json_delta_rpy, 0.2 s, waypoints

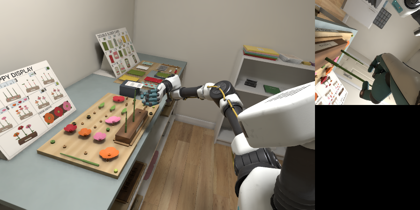R 526 -495 186, 86 50 -13, -51 86 -5, 14, tips 17 26 107, 17 68 108, 6 44 74, -10 40 66, -21 39 59. Base. Camera 272 274 618, 19 -85 -49, -96 -27 11

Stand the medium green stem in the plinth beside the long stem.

{"arm": {"position": {"x": 8.4, "y": 5.1, "z": 36.3}, "rotation": {"roll": 0.0, "pitch": -0.2, "yaw": 0.0}, "grip": 0.10, "thumb": {"thumb_x": 0.0, "thumb_y": 3.4, "thumb_z": -0.5}, "index": {"index_x": 0.0, "index_y": -3.4, "index_z": -0.5}, "middle": {"middle_x": 0.3, "middle_y": 0.0, "middle_z": -0.8}, "ring": {"ring_x": -0.1, "ring_y": 0.2, "ring_z": -0.5}, "little": {"little_x": 0.4, "little_y": 0.1, "little_z": 0.0}}, "base": {"forward": 0.2, "left": -0.1, "turn_left": 0.0}}
